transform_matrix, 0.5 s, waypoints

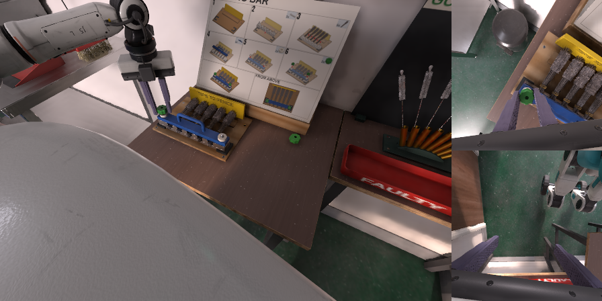R 330 -345 224, 0 0 -100, 0 100 0, 128. L 379 496 73, 0 0 -100, 76 -65 0, 32. Base. Head 38 52. Camera 130 46 460, 49 38 -78, 62 -79 0
right matrix: -1.000 0.000 -0.001 0.330 0.000 1.000 0.000 -0.345 0.001 0.000 -1.000 0.224; gripper: 0.128
left matrix: 0.650 0.760 -0.002 0.379 0.760 -0.650 -0.001 0.496 -0.002 -0.001 -1.000 0.073; gripper: 0.032
base: 0.000 0.000 0.000
head: 0.663 0.902

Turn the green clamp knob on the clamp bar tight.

right matrix: -1.000 0.000 -0.001 0.330 0.000 1.000 0.000 -0.345 0.001 0.000 -1.000 0.223
left matrix: 0.973 -0.232 -0.008 0.378 -0.232 -0.973 -0.006 0.496 -0.006 0.007 -1.000 0.073; gripper: 0.000
